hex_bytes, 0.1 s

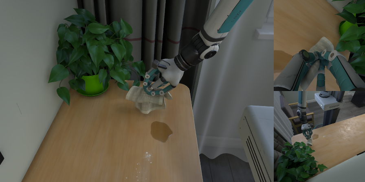R 47 519 669, -67 74 7, 34 21 92, 6, tips 0 -10 146, 9 -3 146, 6 8 146, -3 13 147, -11 -6 147. Camera 651, 0 62 78, 100 -1 0

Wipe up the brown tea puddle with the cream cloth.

7A38A07927EB7FF81BFFF800800800800800800800800800800800800800800800
